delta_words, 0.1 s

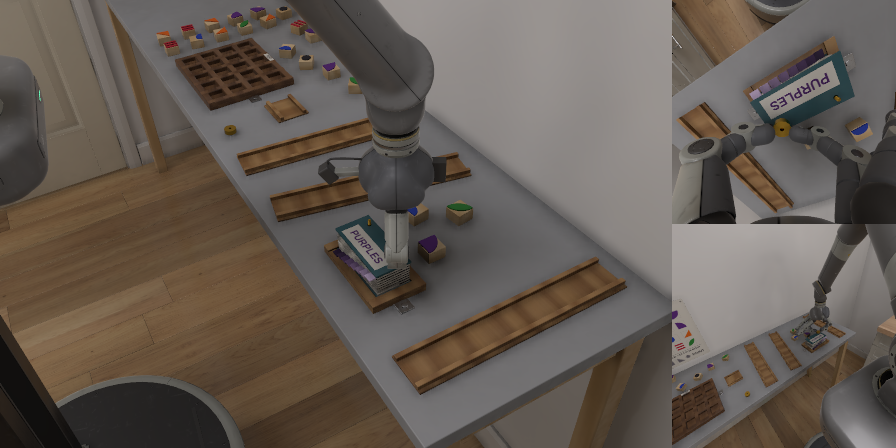R 45 651 692, 0 100 0, 7 0 100, 16, tips 0 -23 158, 30 126 155, 0 16 161, -30 127 155. Camera 723, -4 66 75, 100 7 0

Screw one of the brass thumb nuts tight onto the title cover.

R right 1 cw 26 close 15t500513493i500499500m500478486r500501500
